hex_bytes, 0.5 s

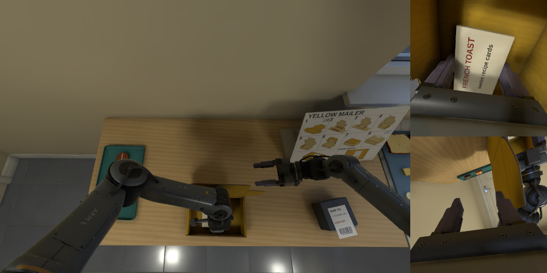R 203 747 132, -93 37 -3, -3 -15 -99, 60. L 46 905 -25, 0 100 0, 3 0 100, 79. Base. Head 0 69. Camera 1763, 0 93 36, 100 0 0

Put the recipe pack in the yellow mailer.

8008008008008008005BF803802812800800800059800800800800800
